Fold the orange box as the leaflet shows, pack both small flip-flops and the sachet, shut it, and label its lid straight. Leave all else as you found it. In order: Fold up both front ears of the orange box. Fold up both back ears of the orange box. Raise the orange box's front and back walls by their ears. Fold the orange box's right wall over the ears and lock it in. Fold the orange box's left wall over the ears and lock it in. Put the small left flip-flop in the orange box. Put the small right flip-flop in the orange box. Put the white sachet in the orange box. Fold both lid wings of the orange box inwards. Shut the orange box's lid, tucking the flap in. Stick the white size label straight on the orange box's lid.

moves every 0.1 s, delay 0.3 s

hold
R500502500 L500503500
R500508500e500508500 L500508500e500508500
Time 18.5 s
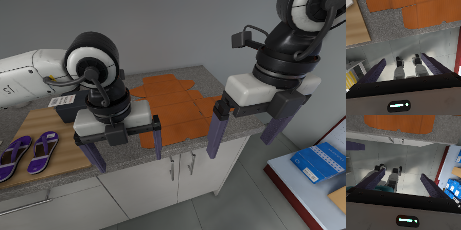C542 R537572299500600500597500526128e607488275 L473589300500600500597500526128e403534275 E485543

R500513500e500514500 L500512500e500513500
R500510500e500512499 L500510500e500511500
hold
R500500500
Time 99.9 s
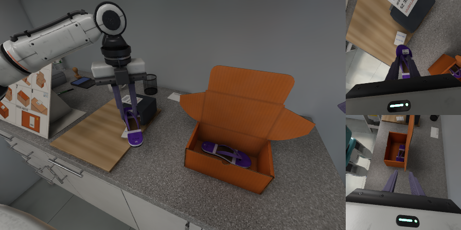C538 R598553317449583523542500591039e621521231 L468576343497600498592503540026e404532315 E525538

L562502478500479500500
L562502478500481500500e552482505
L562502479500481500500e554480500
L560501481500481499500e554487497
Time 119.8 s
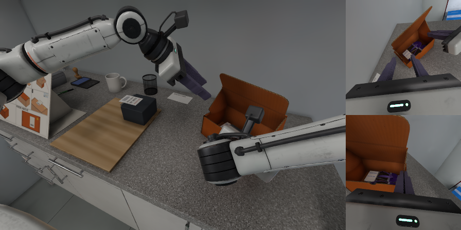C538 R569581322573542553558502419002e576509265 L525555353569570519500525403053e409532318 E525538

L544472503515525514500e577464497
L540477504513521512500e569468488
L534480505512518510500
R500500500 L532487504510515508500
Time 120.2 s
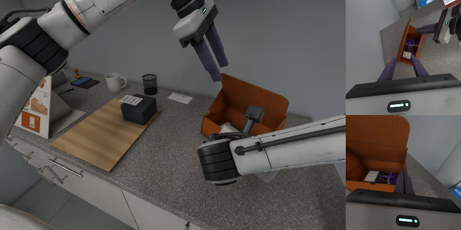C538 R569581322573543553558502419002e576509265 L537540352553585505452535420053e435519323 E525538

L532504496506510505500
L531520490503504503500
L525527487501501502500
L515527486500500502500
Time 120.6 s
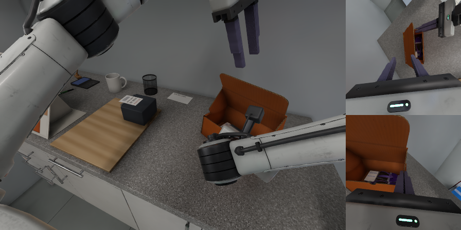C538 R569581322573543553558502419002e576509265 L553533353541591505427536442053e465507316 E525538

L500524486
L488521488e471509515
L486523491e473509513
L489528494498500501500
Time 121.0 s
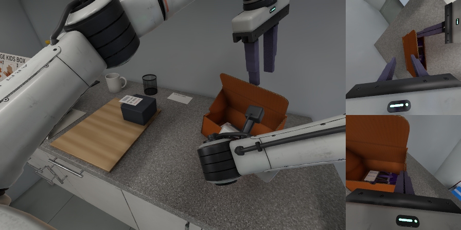C538 R569581322573543553558502419002e576509265 L562545346538592505425534444053e474511314 E525538

L495532497496500504500
L501533502495500507500
L506531505493500510500
L507523505494500509500
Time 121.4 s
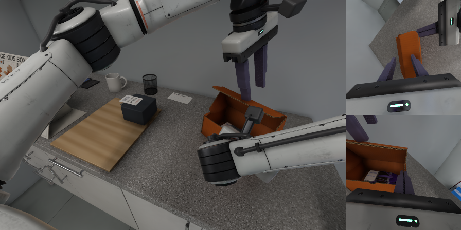C538 R569581322573542553558501419002e576509265 L557554343537593504425533443053e464515320 E525538

L503506502500500501500
L498490499505500494500
L495481498506500491500
R499499500501500500520 L497482498505500493500e476491505
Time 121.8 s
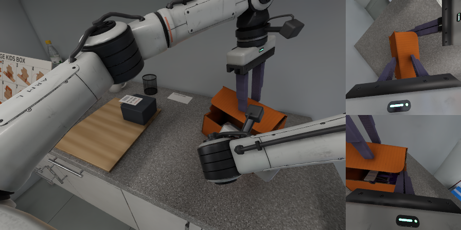C538 R569581322574543553558501418002e576509265 L558564344525597496421518441054e474519317 E525538

R500500500 L499490499502500496500
hold
hold
hold
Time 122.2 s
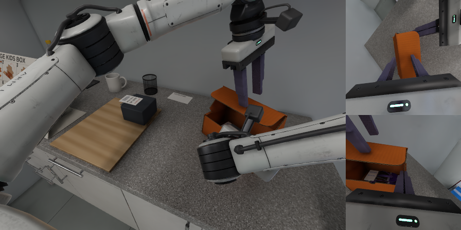C538 R569581322574543552558501418002e576509265 L557557343535594503424531443053e465517320 E525538

hold
R496498497
R484491487
R480487479500499500500e484482496
R497496476498498500500e494478491
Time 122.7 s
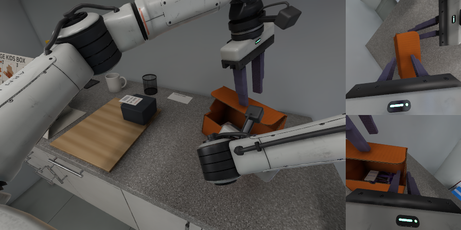C538 R569581322574542553558502418022e576509265 L556557343536593503424531443053e464517320 E525538

R517508481497498500500e511489491
R524516497
R519519509
R509518508500500500500
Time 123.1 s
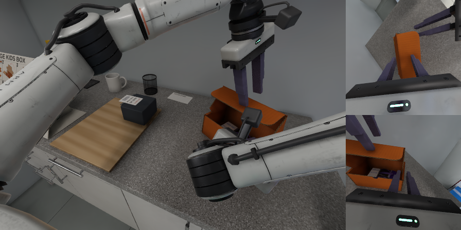C538 R564578314573543554559501420022e573503264 L557557343536593503424531443053e464517320 E525538

R502515503 L499503500
R499510500 L498512499500500501500
L498521499
L500524500499500501500
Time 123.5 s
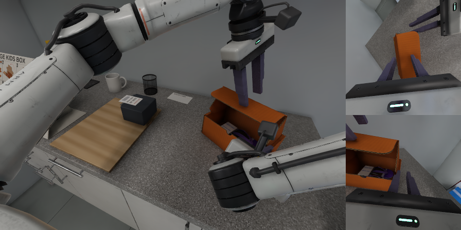C538 R572585315572543554560500420021e577506264 L556557343536593503424531443053e464517320 E525538

L502523501
L504524503501500498500
L505524505504500494500
L504524504507500490500
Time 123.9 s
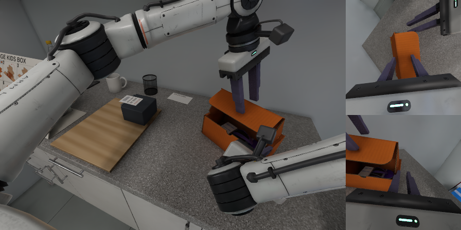C538 R572586315573541555560502420021e577507265 L556564342535594503424530443053e463520322 E525538

L501522502509500488500
L496518499509500488500e465513506
L493515495505500492500e471508503
L490513493497500503500e494500500
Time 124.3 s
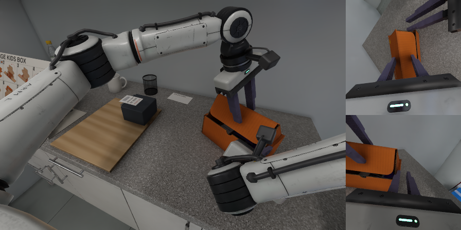C537 R572586316573541555560502420021e577507265 L557574343542591508426539445054e456527325 E525538

L490511493490500513500
L492513494487500518500
L494516495486500518500
L496520496488500515500
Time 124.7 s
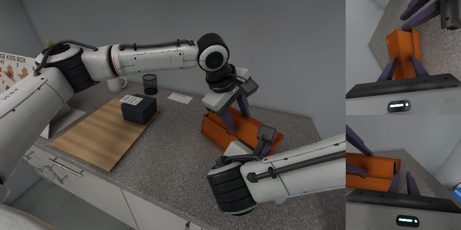C538 R572585316573541555560502420021e577507265 L554580341549586514430548447054e446529326 E525538

L498519498492501511500
L500512500
L501504500499500501500
hold
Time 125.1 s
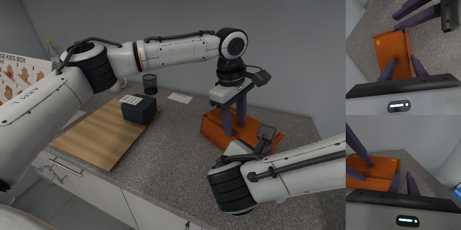C538 R572585316572541555560502420021e577507265 L551586339527596496422520441054e460529324 E525538

L501501501
hold
hold
R502498498493500506500 L499485502
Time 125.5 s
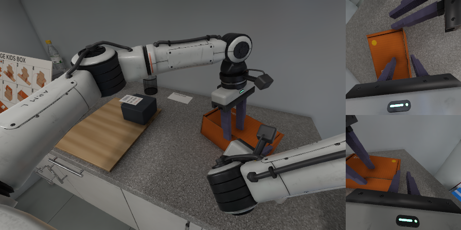C538 R572585316573541555560502420022e577507265 L551589338523597493421514441053e463530324 E525538

R504482496489499512478e529474473 L497464503500500500506
R506474497487493512500e539471462 L484461508497492500500
R505479500487484509500e545480458 L465472516493481499500
R505486503487478508500e547490454 L452485525491474498500
R506487504488476508500e545496451 L447491528491472498500
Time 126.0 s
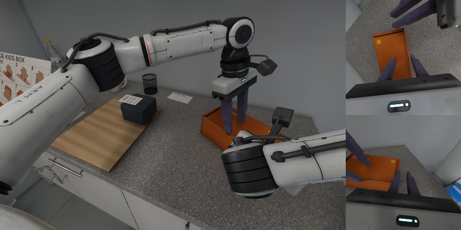C538 R573580314566554552561500421022e583502259 L549579339523597493422514439054e463527323 E525538

R507487502488476507500 L446492527490471499500
R507487501487476507500 L446492528490471499500e454501497
R506489503487476507500 L445494528490472498500e456501495
R506490504488476507500 L445494529490472498500e460502493
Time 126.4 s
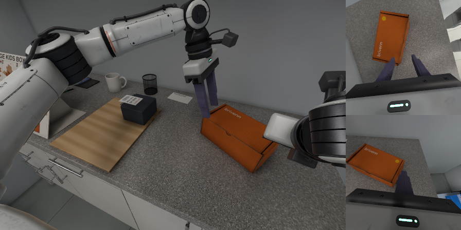C538 R576574315540572557584496446000e603497239 L528572350529595491452506412059e444525325 E525538

R505491508492474505500 L445495529490472499500e466502492
R504492514498471503500 L446495529490471499510e468503490
R502494520503470502500 L447498529491470497500e469504490
R500496524505469502500 L449501528492470496500
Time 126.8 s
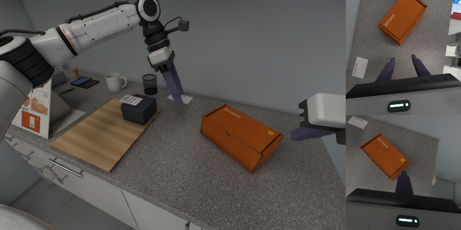C538 R578569317511585552598499480000e615501223 L503569362536593491495492400059e425526323 E525538

R499497525505469502500 L450504528492469495500
R500496524506469502500 L451506529492468494500
R500496523506469502500 L450508529493468494500
R500497523506469502500 L450508529493469494500e478505486
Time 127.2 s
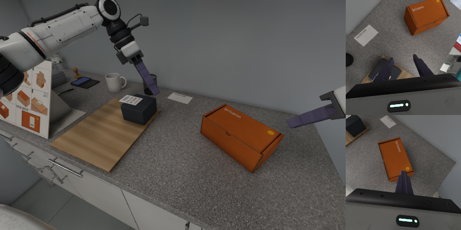C538 R579566326483583553597504526000e621511221 L480568375545589497539478411069e410528318 E525538

R500497522507469502500 L451508528493469494500
R501497521506471501500 L453508527493470495500
R501498515505480501500 L466506519495479496500
R500499507503491500500 L484503509498490498500
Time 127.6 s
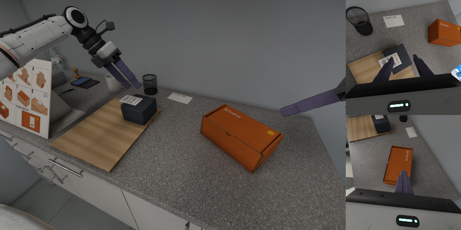C538 R579564336455577545574503567000e621522230 L458572387552585510573463442069e399532312 E525538

R502499502501497500500 L496500502
hold
hold
hold
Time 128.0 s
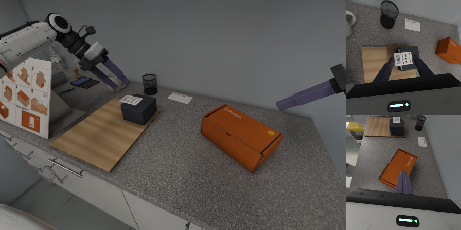C538 R579564341444574536554500584000e615527242 L446574394552583519583456466069e395534309 E525538

L501499500500500500500
hold
R500500500
hold
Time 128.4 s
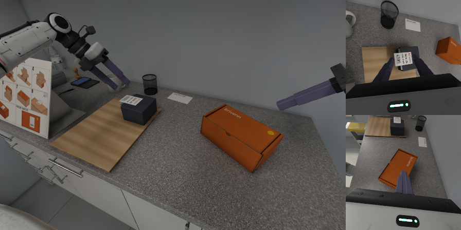C538 R579563341443574536554501584000e615527243 L446574394552583519583456465069e395534310 E525538

L500504500
L500515500
L500523500
L503524499
L507521497
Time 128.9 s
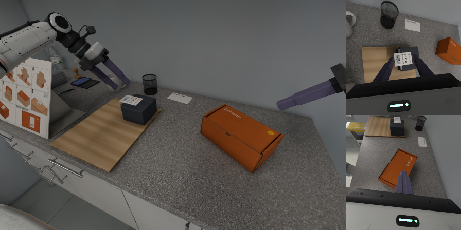C538 R579563341443574536554501584000e615527243 L446574394552583519583456465069e395534310 E525538

L509520496
L508516496
L506504497
L505493498
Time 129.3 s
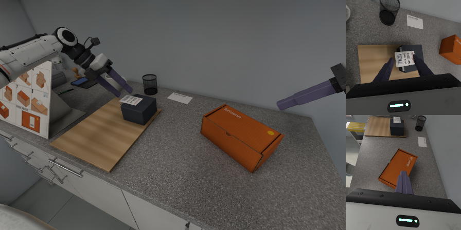C538 R579563341443574536554501584000e615527243 L447584394552583519583456465069e394537309 E525538

L505489498
L507490497500500500492
L509492497e500494499
L507496497500500500460
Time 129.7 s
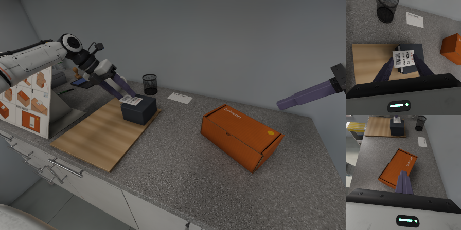C538 R579563341443574536554501584000e615527243 L450587392552583519583456466069e393538308 E525538

L500503500499501499460
L490508505499500499472
L486508506
L487507506500500500484
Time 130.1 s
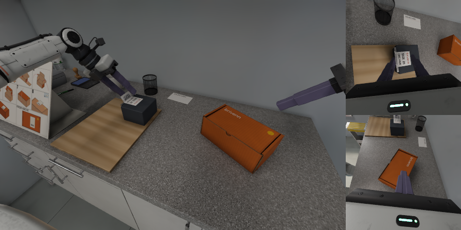C538 R579564341443574536554500584000e615527243 L453583391551583520583457466044e393536308 E525538

L493504503
L500501500
hold
L502496499
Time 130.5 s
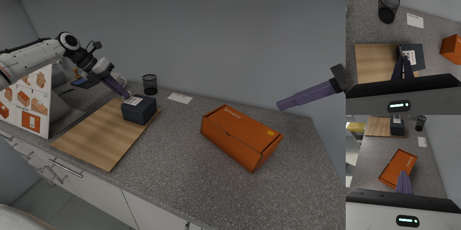C538 R579564341443574536554501584000e615527243 L447586393552583519583456466000e393537308 E525538

L511482496
L520467492501501500500
L527462489
L527465487500499499500
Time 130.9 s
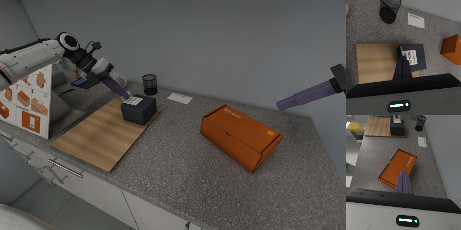C538 R579564341443574536554501584000e615527243 L447586393552583519583456467000e393537308 E525538

L535472481500494497500
L544478474500488496500e490494490
L550483469500485495500e491494491
L553487467501484494500e495497495
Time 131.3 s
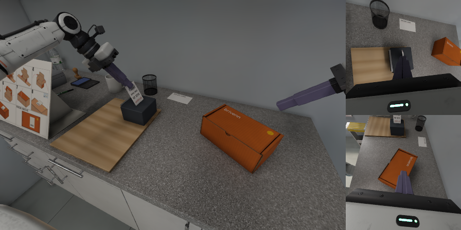C538 R579564341443574536554501584000e615527243 L457571389552583520583456466000e394534309 E525538

L554489467501484493500e502495501
L554489467500484493500e510490507
L553489466500484493500
L553490467500484494500
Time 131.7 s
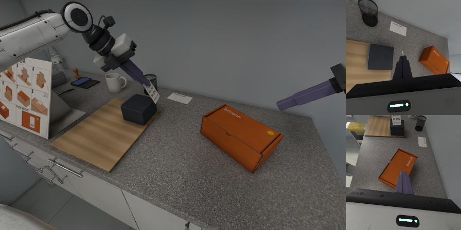C538 R579563341443574536554501584000e615527243 L478563377551579532586451484000e391531306 E525538

L555492469500483493500
L555495472500483493500
L552499477500485494500e553480520
L550503481500486494500e557482516
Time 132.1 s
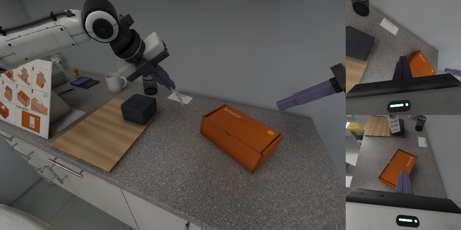C538 R579563341443574536554501584000e615527243 L502558362549574546582443504000e399526311 E525538

Re500496498 L548506485500487495500e561487513
L548508487500487495500e564492509
L549509488500487495500e565494503
L549510488500487495500
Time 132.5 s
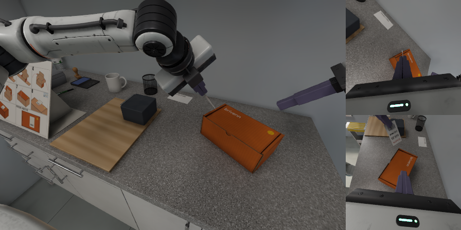C538 R579563341443574536554500584000e615527243 L526557351543569558574436522000e422517320 E525538

L549510488501487495500
L544513489501489495500
L529521493501493497500e538509492
L513527496500496498500e520513497
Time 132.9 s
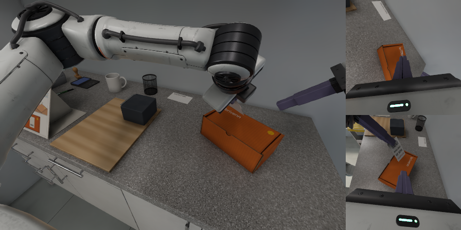C538 R579564341443574536554501584000e615526243 L547561346535567566563432536000e452515322 E525538

L501526496e505520504
L494523495e498524507
L493517495e496520506
L495512496e497515504
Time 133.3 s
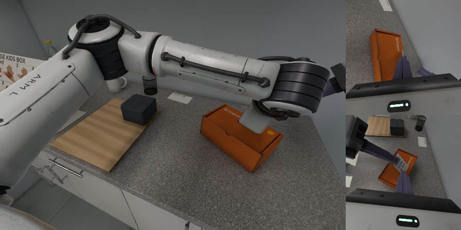C538 R579563341443574536554500584000e615526243 L561570343529565571555428543000e470519319 E525538

L497507498e499510502
Le500507501
hold
hold
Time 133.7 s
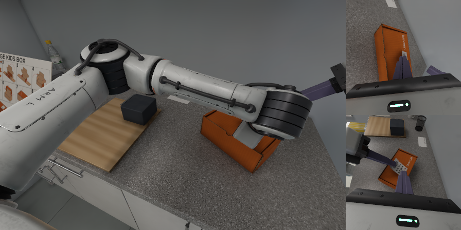C538 R579564341443574536554501584000e615526243 L559578341530565570555428543000e469528321 E525538

hold
R492512506 L499503500e500508501
R484524511 L498506499e499513502
R481530513 L498508499e500511501
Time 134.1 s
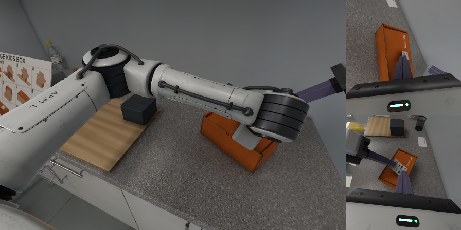C538 R579563341443574536554501584000e615526243 L558579340529565570555428543000e469530321 E525538

R482529513501499499500 L499507500e500512501
R481528513 L499507499e500513501
R482526512500500500500 L499506500e501509500
R489521507 L499504500e500505500
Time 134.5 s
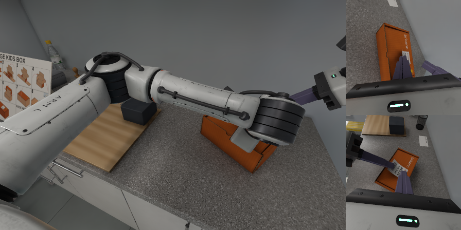C538 R573572345443574536554501584000e613529246 L558581340530565570555428543000e469533322 E525538

R497513502 Le500502500
R501508500
R501508500 L500500500500499500516
R501506500 L501500501
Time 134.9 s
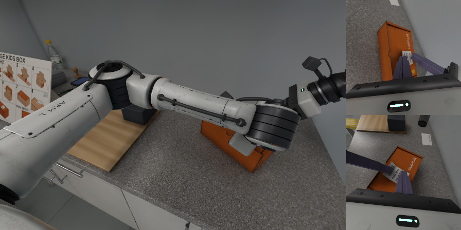C538 R566583350443574535553500585000e610534251 L557583340530565570555428543000e469537322 E525538

R501503500 L502498502
L502497502
L502496500
L497488490
